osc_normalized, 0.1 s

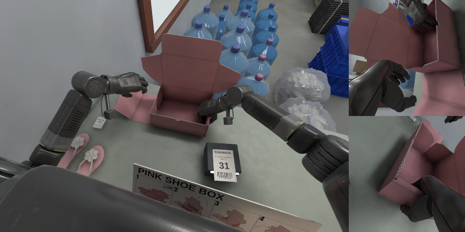R 483 -4 21, 1 -12 -99, 5 99 -12, 4, tips 15 37 123, 21 55 123, 4 57 123, -12 59 121, -27 64 109. L 454 310 147, 43 17 -88, -60 79 -14, 40, tips 15 -19 124, 21 -75 126, 4 -75 125, -13 -75 122, -27 -77 110. Base. Head 17 56. Camera 59 22 667, 53 16 -83, 29 -96 0

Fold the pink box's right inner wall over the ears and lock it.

[0.000, 0.000, 0.000, 0.000, 0.000, 0.000, 0.99, 0.000, 0.000, 0.000, 0.000, 0.000, 0.000, 0.000, 0.000, 0.000, 0.000, 0.000, 0.000, 0.000, 0.000, 0.000, -0.007, 0.026, 0.008, -0.036, 0.022, 0.059, 0.16, 0.000, 0.000, 0.000, 0.000, 0.000, 0.000, 0.000, 0.000, 0.000, 0.000, 0.000, 0.000, 0.000, 0.000, 0.000, 0.000, 0.000, 0.000, 0.000, 0.000]
